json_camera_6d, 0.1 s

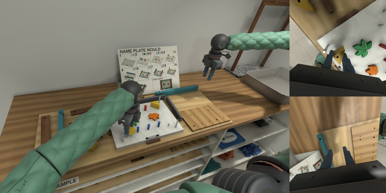R 378 -121 987, -9 79 60, 38 59 -72, 33. L -73 147 735, -9 79 61, 39 -53 75, 28. Camera 647, 9 -79 -60
{"right": {"position": [0.378, -0.121, 0.987], "rotation": [0.920, -0.167, 0.355, 0.382, 0.585, -0.715], "gripper": 0.033}, "left": {"position": [-0.073, 0.147, 0.735], "rotation": [-0.918, -0.305, 0.255, 0.386, -0.532, 0.754], "gripper": 0.028}}

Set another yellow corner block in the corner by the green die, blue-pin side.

{"right": {"position": [0.378, -0.121, 0.987], "rotation": [0.920, -0.167, 0.355, 0.382, 0.585, -0.715], "gripper": 0.033}, "left": {"position": [-0.074, 0.149, 0.736], "rotation": [-0.918, -0.305, 0.255, 0.386, -0.532, 0.754], "gripper": 0.000}}
